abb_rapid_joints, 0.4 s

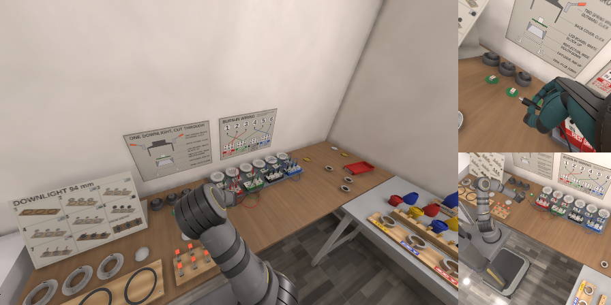R joints -38 40 -50 124 -56 -47 80, 514 28 93, 13 33 -93, 99 0 14, 1, tips 16 28 90, 16 47 91, 6 38 53. Torso joints 567. Base. Camera 20 122 757, 75 -34 -57, -42 -91 0
MoveAbsJ [-38.2,39.8,-50.0,124.2,-55.8,-46.5,80.4], vmax, fine, tool0;
g_MoveTo 1.2;
Set_thumb [15.5,28.4,89.8];
Set_index [15.5,46.9,91.1];
Set_middle [5.7,37.6,52.5];
Set_torso [567.3];
Set_base [0.0,0.0,0.0];

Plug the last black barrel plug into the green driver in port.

MoveAbsJ [-39.1,38.0,-60.1,124.0,-60.8,-49.6,63.1], vmax, fine, tool0;
g_MoveTo 0.0;
Set_thumb [16.6,35.6,86.4];
Set_index [17.1,39.7,87.1];
Set_middle [5.7,37.1,53.2];
Set_torso [566.3];
Set_base [0.0,0.2,0.0];
